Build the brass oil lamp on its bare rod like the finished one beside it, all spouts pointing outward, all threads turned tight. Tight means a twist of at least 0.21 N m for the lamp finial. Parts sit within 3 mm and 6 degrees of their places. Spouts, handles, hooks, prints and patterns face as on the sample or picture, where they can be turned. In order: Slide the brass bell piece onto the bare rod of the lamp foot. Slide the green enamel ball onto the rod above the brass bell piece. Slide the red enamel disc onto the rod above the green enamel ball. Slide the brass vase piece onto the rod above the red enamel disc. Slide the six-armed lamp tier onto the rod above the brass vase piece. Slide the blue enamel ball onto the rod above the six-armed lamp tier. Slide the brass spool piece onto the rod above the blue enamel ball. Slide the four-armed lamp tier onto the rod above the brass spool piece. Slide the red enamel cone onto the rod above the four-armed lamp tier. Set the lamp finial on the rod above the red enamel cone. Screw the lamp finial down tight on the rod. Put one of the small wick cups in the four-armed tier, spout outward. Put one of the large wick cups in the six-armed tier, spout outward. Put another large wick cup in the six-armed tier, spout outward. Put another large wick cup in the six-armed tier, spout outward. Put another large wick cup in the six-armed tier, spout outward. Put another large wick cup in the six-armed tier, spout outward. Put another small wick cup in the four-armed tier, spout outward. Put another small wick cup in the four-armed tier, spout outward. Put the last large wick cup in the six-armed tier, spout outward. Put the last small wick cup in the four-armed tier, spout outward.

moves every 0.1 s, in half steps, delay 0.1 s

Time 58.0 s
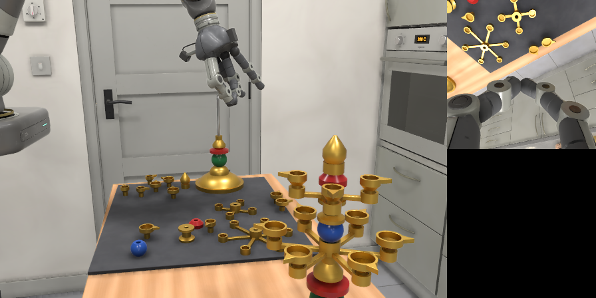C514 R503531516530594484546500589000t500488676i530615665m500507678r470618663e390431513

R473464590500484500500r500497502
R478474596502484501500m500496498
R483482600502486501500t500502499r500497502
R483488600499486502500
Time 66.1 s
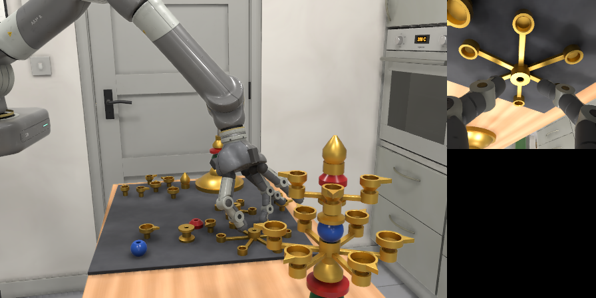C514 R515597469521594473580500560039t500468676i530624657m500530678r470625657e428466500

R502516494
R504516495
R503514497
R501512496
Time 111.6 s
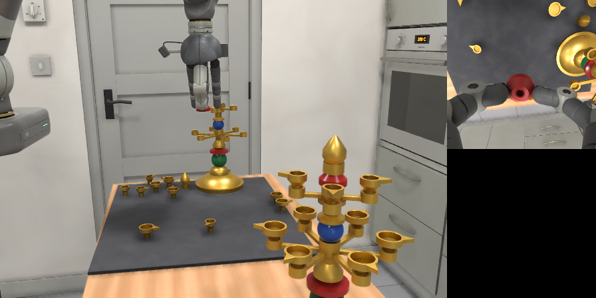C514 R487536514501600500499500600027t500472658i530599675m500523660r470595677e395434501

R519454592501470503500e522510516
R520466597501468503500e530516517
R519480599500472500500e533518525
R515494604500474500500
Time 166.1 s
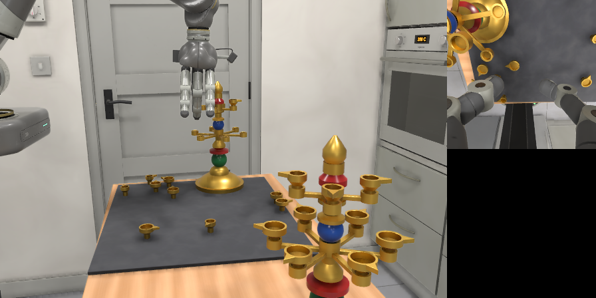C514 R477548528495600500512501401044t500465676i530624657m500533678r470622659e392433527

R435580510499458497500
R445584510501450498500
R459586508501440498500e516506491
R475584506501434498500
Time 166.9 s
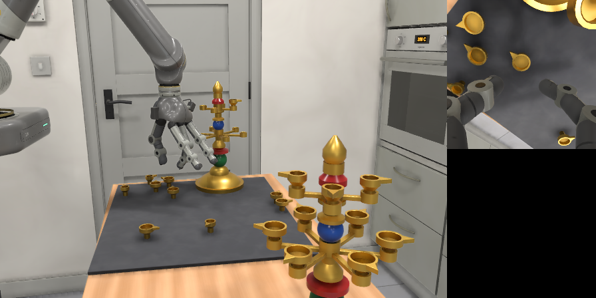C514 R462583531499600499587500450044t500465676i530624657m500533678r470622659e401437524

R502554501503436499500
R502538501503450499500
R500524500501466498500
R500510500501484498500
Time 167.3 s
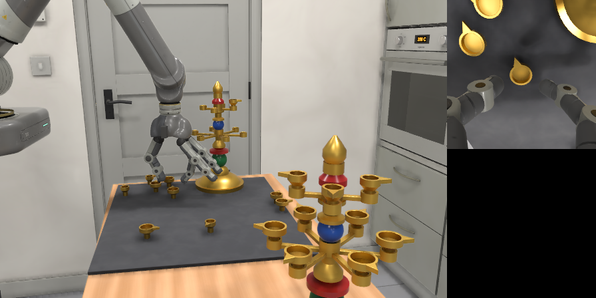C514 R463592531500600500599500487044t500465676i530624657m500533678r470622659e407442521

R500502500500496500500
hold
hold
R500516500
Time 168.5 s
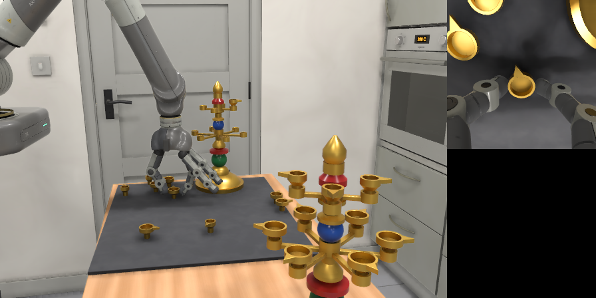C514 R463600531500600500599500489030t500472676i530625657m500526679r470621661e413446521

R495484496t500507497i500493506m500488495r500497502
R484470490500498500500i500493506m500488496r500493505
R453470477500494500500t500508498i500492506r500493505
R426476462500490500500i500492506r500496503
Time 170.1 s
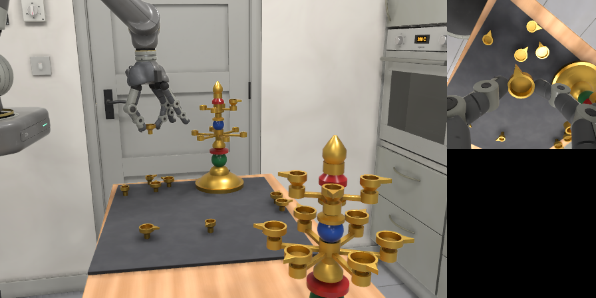C514 R449553551500600500570500572029t500472676i530596676m500524678r470605672e376426518

R575462562500466500500
R588482551502470501500
R593512532502478501500
R585534512501488498500
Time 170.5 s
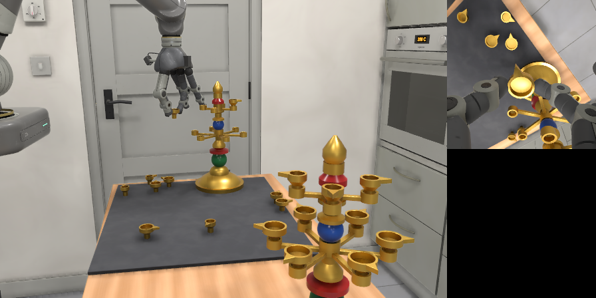C514 R467549562499600500551501586029t500472676i530594676m500524678r470605672e392432520

R564538500501496498500
R538530495
R517516495
hold
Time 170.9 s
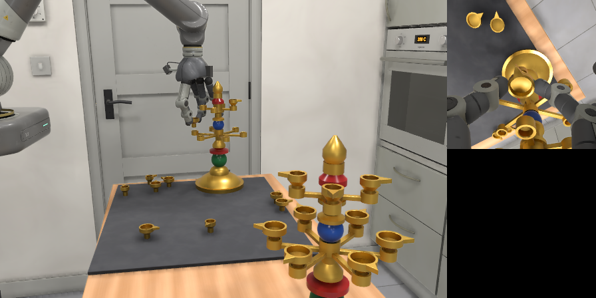C514 R477555562499600500550501587029t500472676i530594676m500524678r470605672e401437521

hold
hold
R501506498
R499512497500498500500
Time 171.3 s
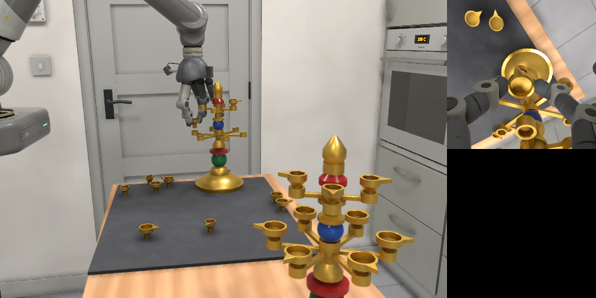C514 R477555561500600500550500587029t500472676i530594676m500524678r470605672e401437521

R498512499
R500510500
R500510500
R500510500
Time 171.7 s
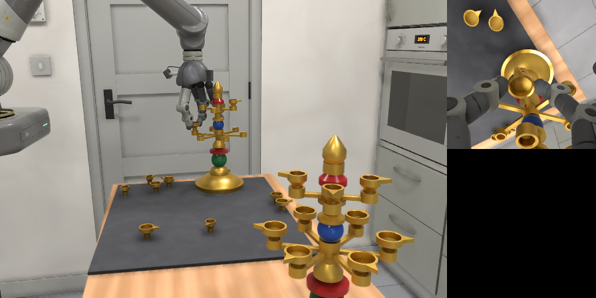C514 R477558561500600500549500587029t500472676i530594676m500524678r470605672e403438521

R500506500
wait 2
R500500500t500506498m500491497r500502499
Rt500502499m500497499r500501500
Rt500499500m500501500
R500500500t500498500m500502500
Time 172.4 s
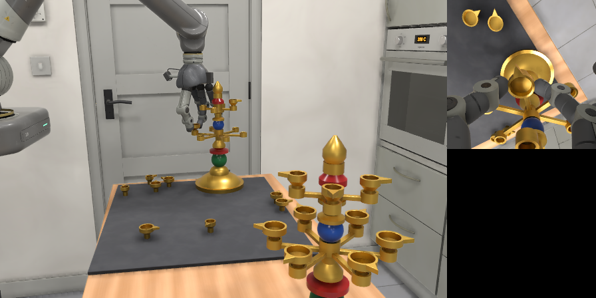C514 R477559561500600500549500587030t500472676i530594676m500525678r470606672e403439521

Rt500497500m500503500
Rt500496500m500504500
R500498500t500496500i500514493m500504500r500509494
R496484501i500517491m500503500r500515489
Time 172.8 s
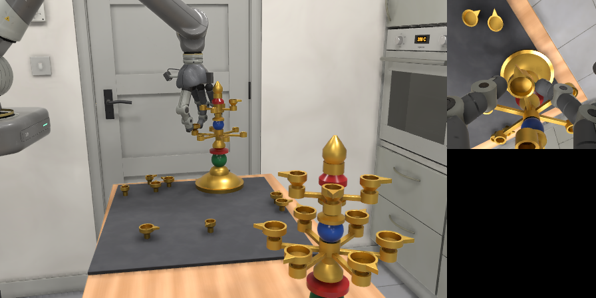C514 R477559561500600500549500587037t500469676i530595676m500529678r470605672e403439521

R487468502500502500500t500497500i500520488m500503500r500511492
R454468509500508500500i500515490
R421482518500514500500i500511492r500505496
R408512519500522500500i500508493r500505496
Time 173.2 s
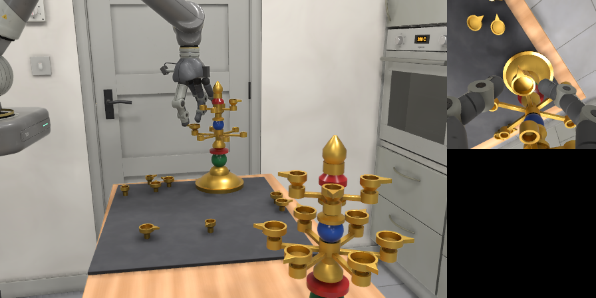C514 R470554563500600500553500585044t500465676i530617663m500532678r470615665e394433521

R410542514500530500500i500506495r500505496
R423568506499532502500r500505495
R433580503499534502500r500505495
R437586498500536500500
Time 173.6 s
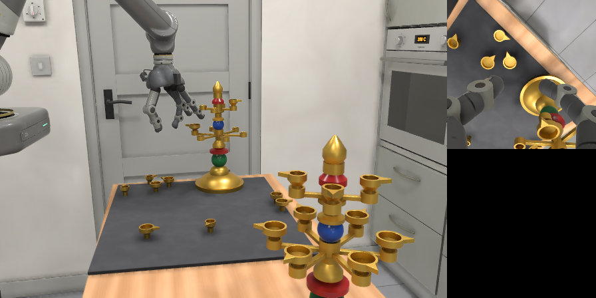C514 R454562565500600500568500573044t500465676i530625657m500532678r470620661e389431523

R441584487500538500500r500503497
R461572460500542500500
R491558433502542501500r500503497
R517548419502538501500r500506494
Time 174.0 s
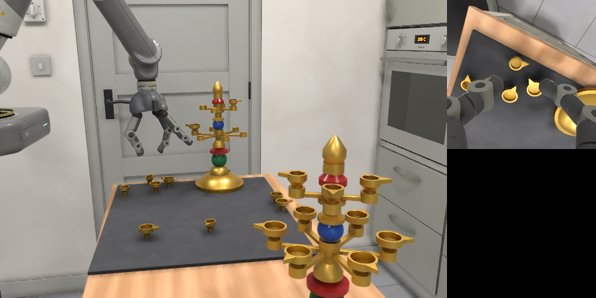C514 R442582560500600500589500546044t500465676i530625657m500533678r470618663e394434526

R535538421500532500500
R531534445500522500500
R517532472500514500500
R506520489
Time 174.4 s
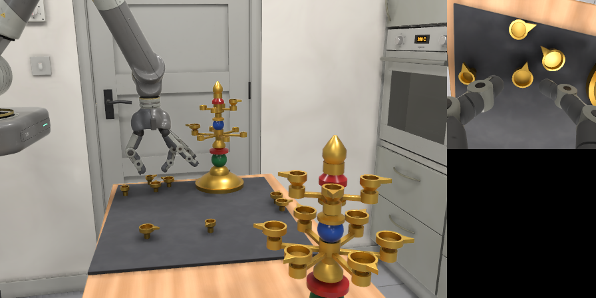C514 R447591545499600501597501526044t500465676i530625657m500533678r470619662e401438524

R503506497499502497500
Rr500506495
hold
R500500500
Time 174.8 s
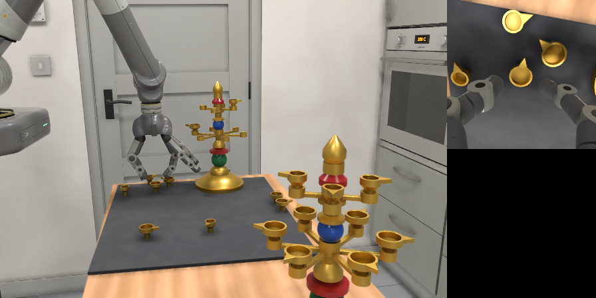C514 R448592545500600500597500524044t500465676i530625657m500533678r470621660e402438524

R500514500
R500528500t500503500m500497500
R502534501t500505500m500495500
R502530501m500495500
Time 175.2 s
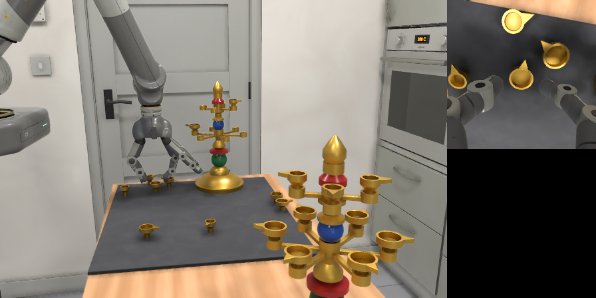C514 R448595545500600500597500524043t500465676i530625657m500532678r470625657e404440525

R500518500t500505500m500495500
Rt500505500m500495500
Rt500505500m500495500
Rt500501500m500499500
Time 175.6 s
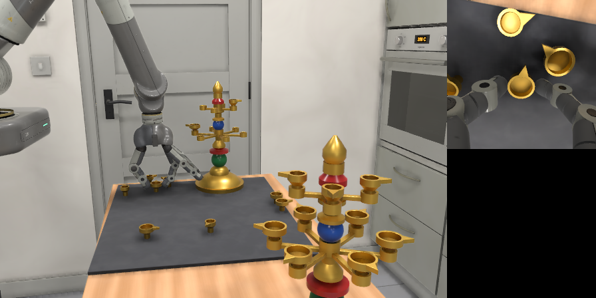C514 R448600545500600500597500524032t500471676i530625657m500526678r470625657e407442526

R500498500t500502499i500498502m500494498r500499501
R499486502500498500500t500505498i500493506m500490496r500495504
R497468508500496500500t500507498i500493506m500488496r500491508
R486454527500492500500i500492506
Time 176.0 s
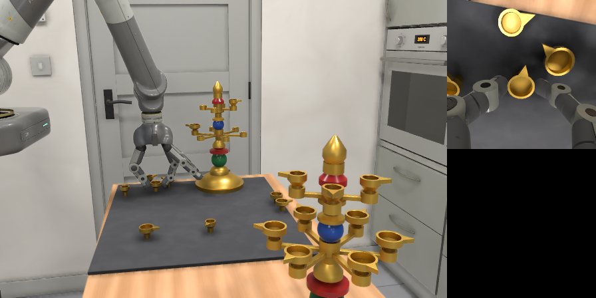C514 R448599545500600500597500525030t500472676i530623659m500525678r470623659e406442526

R474448552500488500500t500508498i500492506m500489497r500492506
R469448574499484502500i500492506r500492506
R470450583499480502500i500492505r500492505
R484442577500476500500i500492505r500493505
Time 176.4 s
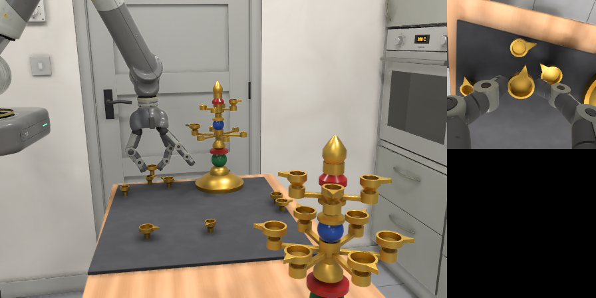C514 R443586558500600500594500535029t500472676i530612667m500524678r470612668e395435529

R501430566500472500500i500492505r500495503
R526422546499472502500i500492505r500495503
R551422529501476503500i500492504r500499501
R570428519502484501500r500498501
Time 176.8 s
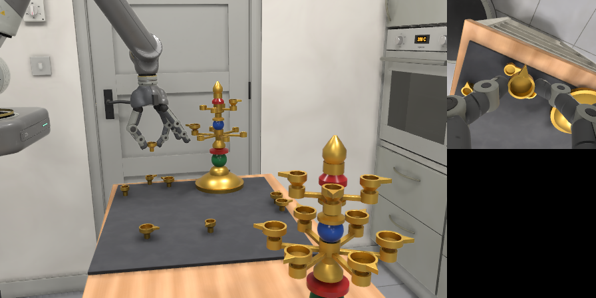C514 R445571570500600499585500553029t500473676i530602673m500524678r470604672e389431528

R578438514500490500500
R585448518500496500500i500496501r500500499
R592454523500504500500i500497501r500499500
R594464522500510500500r500497501
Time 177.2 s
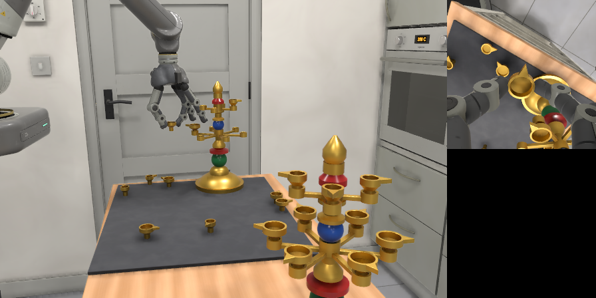C514 R463557575500600500581500558029t500473676i530595676m500524678r470603673e395435529

R596472518500514500500r500494503e558538511
R594486511500518500500
R588500498501520498500r500495502
R562514488501518498500
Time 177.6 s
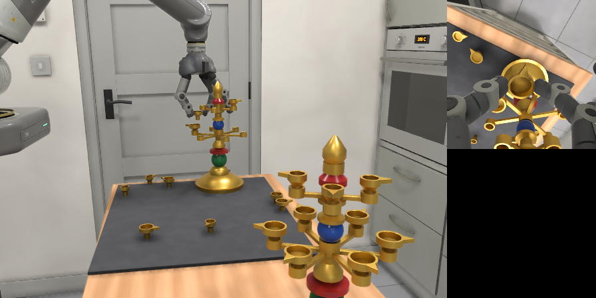C514 R484552578499600500588501548029t500473676i530595676m500524678r470598675e408444532

R532518482501514498500
R512512485
hold
hold
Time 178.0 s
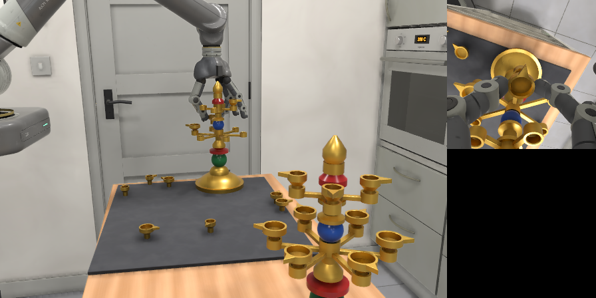C514 R491555575500600500591500541029t500473676i530595676m500524678r470595676e411446532

hold
R498506499
R498512499
R498512499
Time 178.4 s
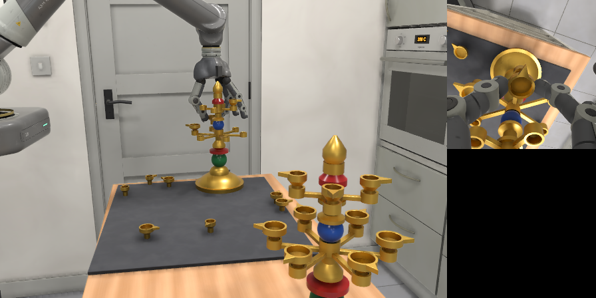C514 R490556575500600500591500541029t500473676i530595676m500524678r470595676e411447532

R500510500
R500512500
R500512500
hold
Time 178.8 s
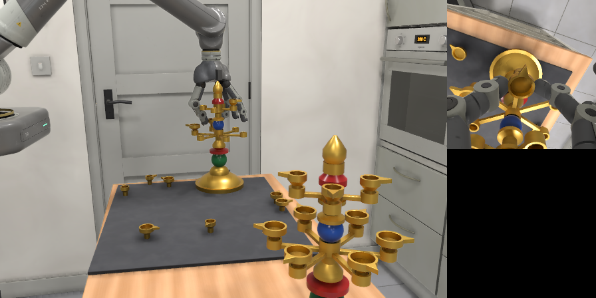C514 R490559575500600500591500541029t500473676i530594676m500524678r470595676e412447532

hold
hold
hold
R500502500t500505498m500491497
Rt500502499m500497499
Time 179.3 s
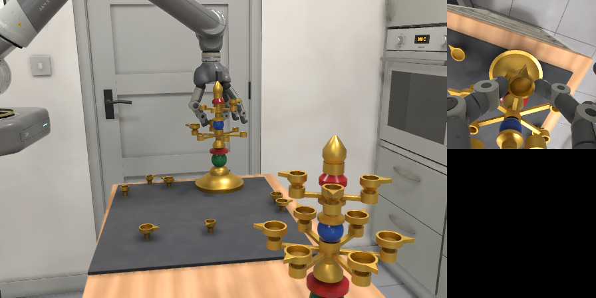C514 R490559575500600500591500541029t500473676i530594676m500524678r470595676e412447532

Rt500499500m500501500
Rt500498500m500502500
Rt500497500m500503500
Rt500496500m500504500
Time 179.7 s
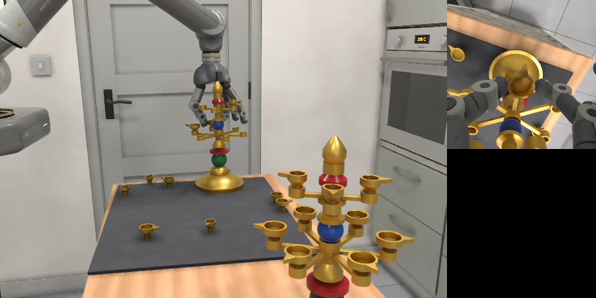C514 R490559575500600500591500541033t500470676i530594676m500527678r470595676e412447532

R500498500t500496500i500514493m500504500r500514493
R499482504500502500500i500517491m500503500r500520489
R497462508t500497500i500520488m500503500r500519488
R506436513498506499500i500517488r500515489
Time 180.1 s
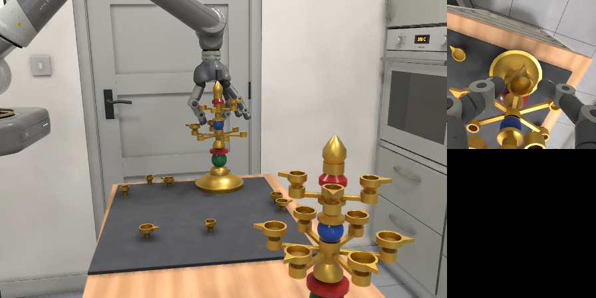C514 R490555576500600500591500540042t500466676i530611667m500531678r470613666e411446532

R515414516498510499500i500513490r500511491
R526402503498512499500
R536402483498512499500i500504497r500504497
R542406466497514501500
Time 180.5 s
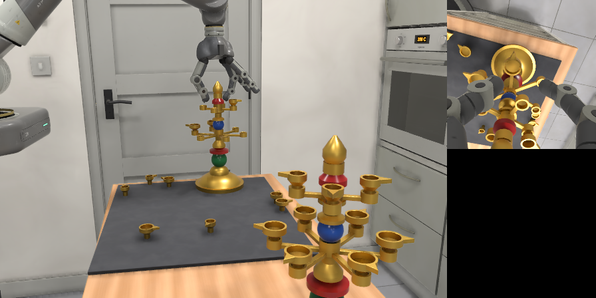C514 R495535576501600499595499532044t500465676i530624658m500532678r470624658e409445533

R545410459497514501500r500501499
R546416449496518499500
R546426438496524499500
R543460424496532501500r500503497
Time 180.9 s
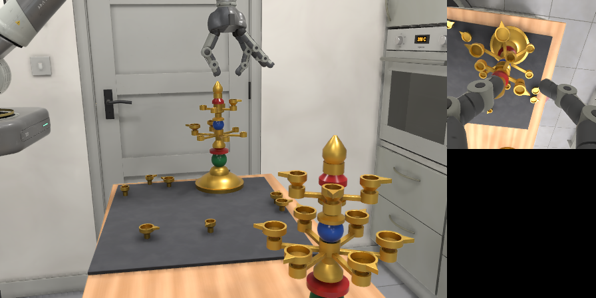C514 R505516565501600496598499518044t500465676i530625657m500532678r470622660e412448532

R538502414496538501500
R531544415496540501500
R523572425496536501500
R521586437496530501500
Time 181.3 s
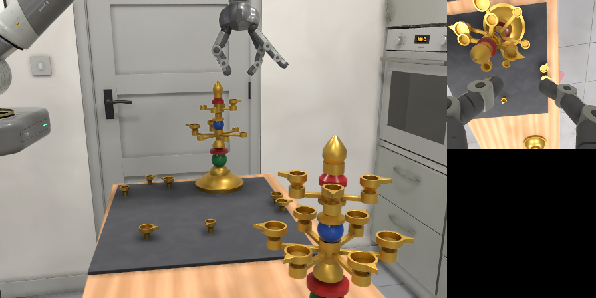C514 R512523547499600494599500490044t500465676i530625657m500532678r470622659e417451528

R525592443496524499500
R532592448498518499500
R540588449498514499500
R547588453498508499500
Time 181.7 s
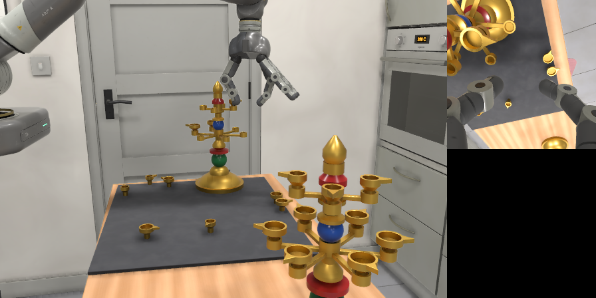C514 R519543535497600492597500474044t500465676i530625657m500532678r470622659e424459525

R548586456498504499500
R549588458498502499500
R546592461496500499500
R540598468
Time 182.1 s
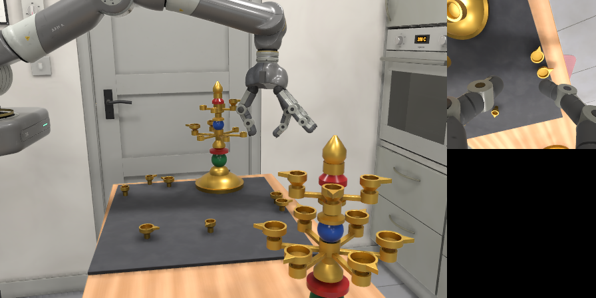C514 R529563526496599490596501472044t500465676i530625657m500532678r470622659e435476523

R533598474498496499500
R523598477
R516598480499496497500
R507578488499496497500
